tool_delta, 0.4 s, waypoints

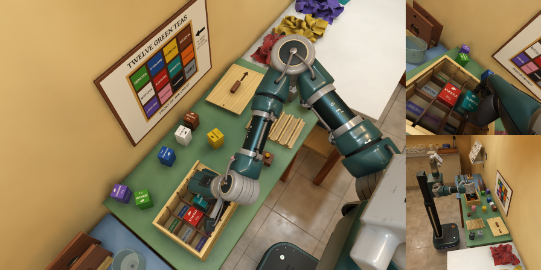R -73 792 273, -3 100 1, -84 -3 54, 25, tips 15 18 124, 15 72 126, 7 45 63, -10 42 56, -22 41 51. Base. Camera 887, -8 85 53, 100 9 0

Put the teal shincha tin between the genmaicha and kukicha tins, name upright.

R499499524500500500502t500499500i500501500m500500500r500500500l501500500 B500500500
